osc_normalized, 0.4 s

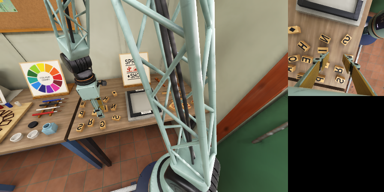R 541 218 74, 0 0 -100, -98 20 0, 61. Base. Head -29 43. Camera 52 169 584, 64 -36 -68, -49 -87 0

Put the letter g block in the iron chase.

[-0.052, 0.017, 0.086, 0.000, 0.000, 0.028, 0.30, 0.000, 0.000, 0.000, 0.000, 0.000]
